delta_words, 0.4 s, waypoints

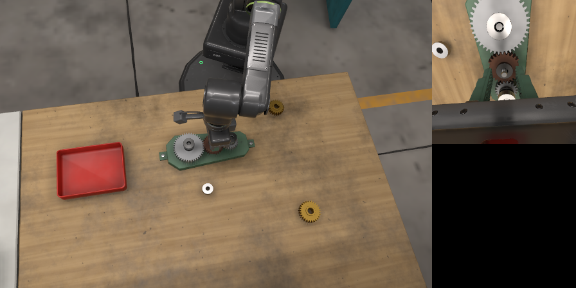R 53 858 361, 0 100 0, -17 0 98, 35. Base. Camera 929, 6 92 38, 100 -7 0

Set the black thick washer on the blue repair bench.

R down 10 close 15 B500500500
